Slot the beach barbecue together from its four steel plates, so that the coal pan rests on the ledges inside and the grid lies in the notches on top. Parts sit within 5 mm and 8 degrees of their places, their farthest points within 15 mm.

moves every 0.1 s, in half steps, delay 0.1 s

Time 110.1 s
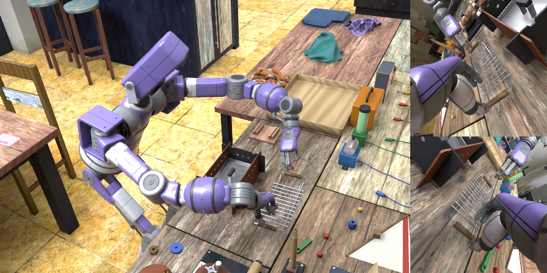C537 R529775489528595485547500589048t515515625i524578626m506578625r490540566e438734493 L562770553527595486545500589048t515485624i523422625m507422625r490460566e515727635

L504524501500502498500
L502508500
hold
hold
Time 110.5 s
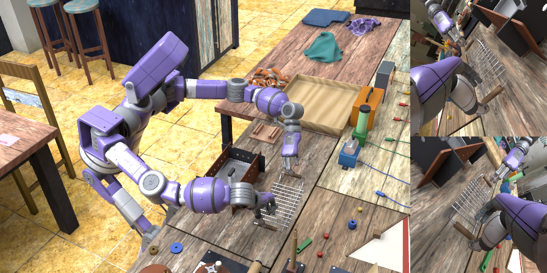C537 R529775489528595485547500589048t515515625i524578626m506578625r490540566e438734493 L563774554528595486547500589048t515485624i523422625m507422625r490460566e515730634

R500504500t500504500i500496500m500497500 L498506500t500497500i500502500m500503500
R498510500t500506500i500494500m500495500 L498512500t500495500i500504500m500505500
R498522498t500506500i500494500m500495500 L498522500t500495500i500505500m500505500e498504502
R500530498t500505500i500494500m500495500 L498530500t500496500i500504500m500505500
R500536500t500505500i500494500m500495500 L498536500t500496500i500504500m500505500
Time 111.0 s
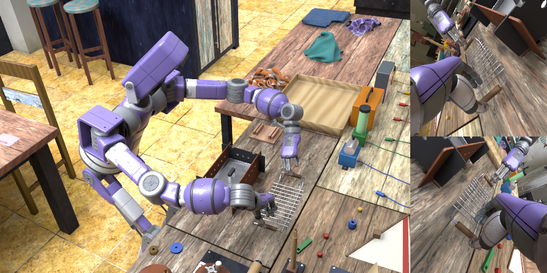C537 R529777489528595485547500589038t515520625i524572626m506574625r490540566e437735493 L563777553528595486546500589040t515481624i523425625m507426625r490460566e514731634

R500536502t500505500i500494500m500495500 L500536500t500496500i500504500m500505500
R500526500t500505500i500494500m500495500 L500526500t500496500i500504500m500505500
R500516498t500505500i500494500m500495500 L500516500t500496500i500504500m500505500
R500508500t500505500i500493500m500495500 L500508500t500496500i500504500m500505500
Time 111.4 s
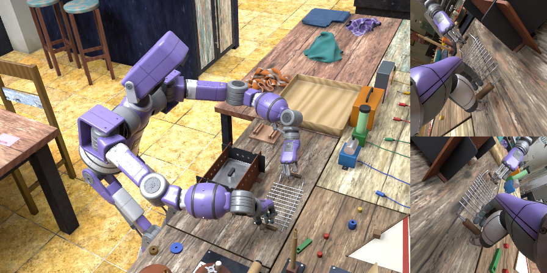C537 R529783489528595486547500589025t515526625i524565626m506568625r490540566e438738494 L563783554528595486546500589030t515476624i523430625m507433625r490460566e514733634

Rt500505500i500493500m500495500 Lt500496500i500504500m500505500
R500500500t500505500i500493500m500495500 Lt500495500i500504500m500505500
Rt500505500i500498499m500495500 Lt500495500i500504500m500506500
Rt500500499m500495500 Lt500495500i500504500m500501500
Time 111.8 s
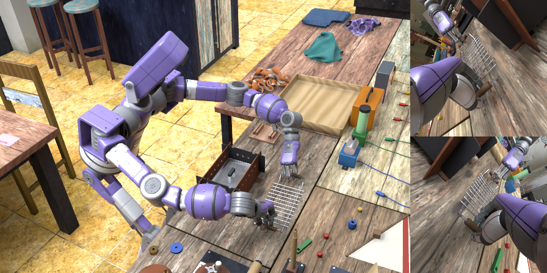C537 R529784489528595485547500589013t515531625i524558626m506561625r490540566e438739494 L563784554528595486546500589019t515471624i523435625m507439626r490460566e514734634

Rt500503499i499495499m500499500 Lt500495500i500504500
Rt501509497i498492498m500497498r500500499 Lt499500500i500504500
R500502498t501516496i498490497m500495497r500500497 Lt500501500i500504500
Rt502519494i498489496m499493496 Lt500496499i500501500m499504499
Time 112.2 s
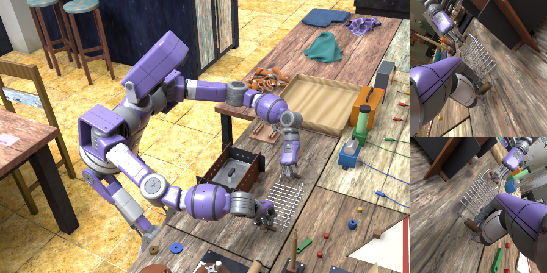C537 R529784489528595485547500589011t515532625i524557626m506559625r490540565e438739494 L563784553528595486546500589014t515468625i524440625m507439626r490460566e514734634

Rm499493497r500500497 Lt501489497i499503498m499506497r500499498
Rr500500497 Lt501484495i499506497m499508496r500500497
Lt501484495i499507497m500509496r500500497
Rr500500497 Lr500500497
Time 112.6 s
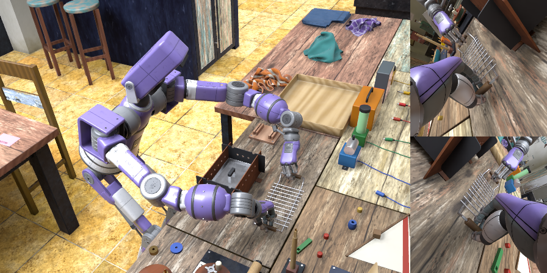C537 R529785489528595485547500588009t515533624i525557626m506559625r490540561e438739494 L563785554528595486546500589010t515465624i523441625m506440625r490460564e514734634

Lr500500497
Rr500501497 Lr500500497
Lr500500497
hold
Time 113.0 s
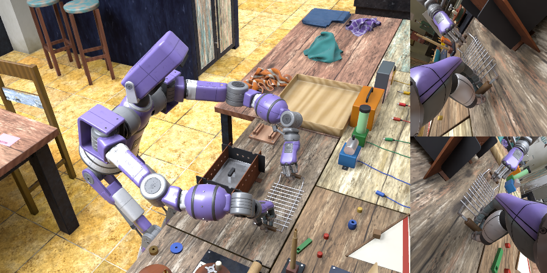C537 R529785489528595485547500588009t515533624i525557626m506559625r490541558e438739494 L563785554528595486546500589010t515465624i524441625m507440625r490460560e514734634

Rr500501498 Lr500499497
hold
R500496500 L500496500
R500492500 L500490500i499506498r500499499
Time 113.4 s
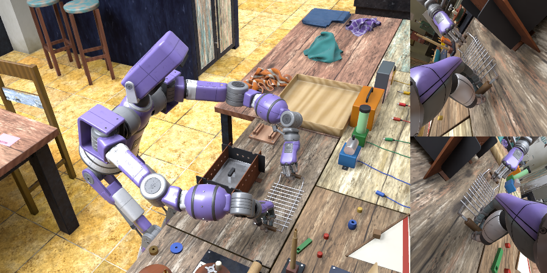C537 R529785489528595485547500588009t515533624i525557626m506559625r490542556e438739494 L563784554528595486546500589010t515465624i524441625m507440625r490459557e514734634

R500480500 L500480500
R498468500 L500468500
R498460500e498474490 L500460502
R500458500e501474494 L498458502
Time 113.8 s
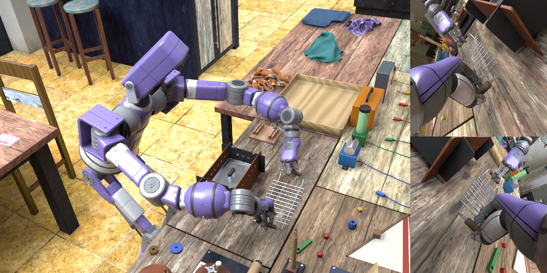C537 R529780489528595485547500588009t515533624i525557626m506559625r490542556e437737493 L563780553528595486546500589010t515465624i524441625m507439625r490458556e514733634

R500462500 L500464500
R500476500 L500476500
R500484500 L500486500
hold
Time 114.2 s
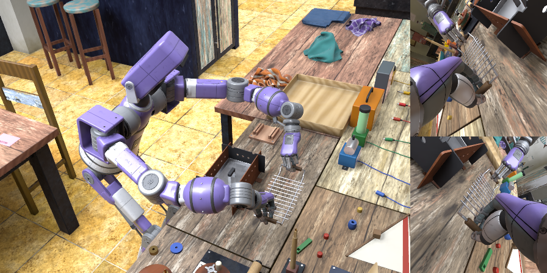C537 R529773489528595485547500588009t515533624i525557626m506559625r490542556e437733492 L563773554528595486546500589010t515465624i524441625m507439626r490458556e515729634

hold
L500498500
hold
R500498500 L500496500
R500494500 L500492500
R498480500 L500480500
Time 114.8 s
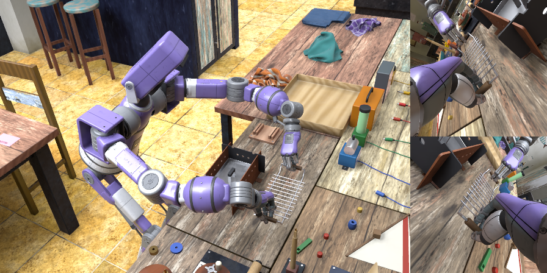C537 R529773489528595485547500588009t515533624i525557626m506559625r490542556e437733492 L563773554528595486546500589010t515465624i524441625m507439626r490458556e515729634

R498464500 L498464500
R491446504 L491446506e501468514
R480432512 L482432512
R466422521t501517495i497489496r500501500 L468424521
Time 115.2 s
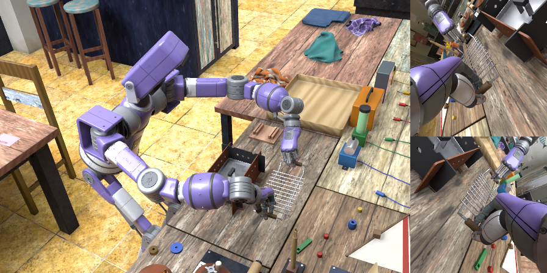C537 R528767489528595485547500588009t515533624i525557626m506559625r490542556e437730491 L562766554528595486546500589010t515465624i524441625m507439626r490458556e515726635

R451418531 L451420531500500498500
R438426537500500498500e438478458 L441426539500502498500
R429436543 L433434543
R426454546 L429452543500502500500
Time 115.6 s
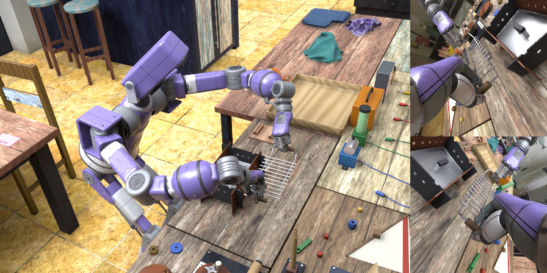C537 R517749496529594485547500588009t515534625i524557626m506559625r490543556e424725482 L552749561529594485547499588010t515465624i524441625m507439626r490458556e513718649

R428474546500502500500 L430472545
R428488546 L432488545498502498500e476494572
R429496543502500498500 L432496545
R427500544502500498500 L431500543
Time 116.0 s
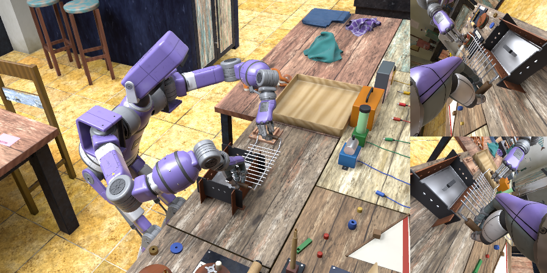C537 R502744505530594484548500588009t515533625i524557626m506559625r490543556e412726477 L538744570531594484548500588010t515465624i524441625m507439626r490458556e509717664

R427502544e441500484 L431500543500502500500
R433508543500500500500 L435506542
R442514537500500500500 L444514536
R457524527 L459526527
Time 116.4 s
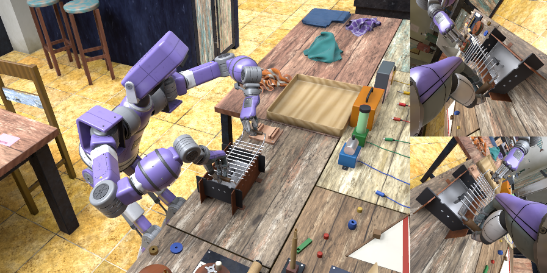C537 R490745513531594483548500588009t515533625i524557626m506559625r490543556e403726474 L525744577531594483548499587010t515465624i524440625m507439626r490458556e504717673

R473532516 L473534518500500500500m499510496r500499500
R488532509500500500500 L486530509
R495522503 L495522503
R498510500 L500512500
